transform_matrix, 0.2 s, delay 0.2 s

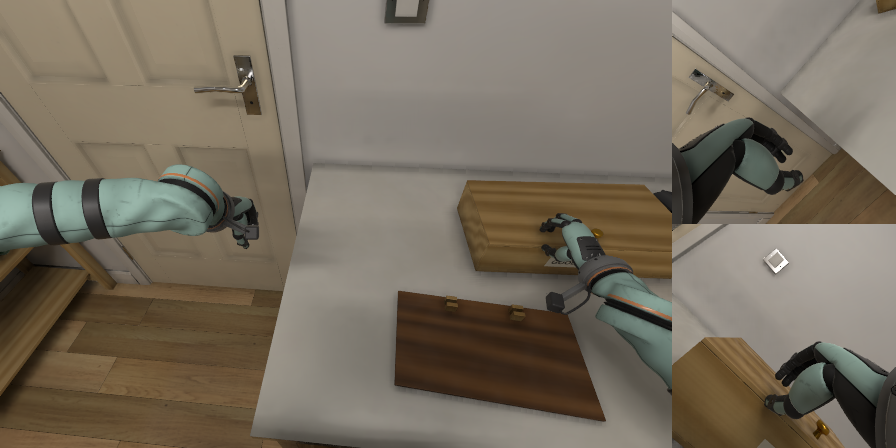R 576 -351 109, 67 3 -74, 74 2 67, 22, tips 13 22 104, 17 56 105, 3 57 105. L 527 211 123, 0 0 -100, -100 2 0, 22, tips 13 -22 104, 18 -57 105, 3 -56 105. Base. Head 5 38. Camera 157 7 565, 68 7 -73, 9 -100 -1
right matrix: -0.031 0.743 0.668 0.576 0.999 0.019 0.026 -0.351 0.007 0.669 -0.743 0.109; gripper: 0.022; thumb: 0.013 0.022 0.104; index: 0.017 0.056 0.105; middle: 0.003 0.057 0.105
left matrix: -0.018 -1.000 -0.003 0.527 -1.000 0.018 0.001 0.211 -0.001 0.003 -1.000 0.123; gripper: 0.022; thumb: 0.013 -0.022 0.104; index: 0.018 -0.057 0.105; middle: 0.003 -0.056 0.105
base: 0.000 0.000 0.000
head: 0.088 0.664

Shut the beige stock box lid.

right matrix: -0.031 0.744 0.668 0.574 0.999 0.019 0.026 -0.351 0.007 0.668 -0.744 0.106; gripper: 0.020; thumb: 0.013 0.023 0.104; middle: 0.003 0.057 0.106
left matrix: -0.018 -1.000 -0.003 0.527 -1.000 0.018 0.000 0.211 0.001 0.003 -1.000 0.123
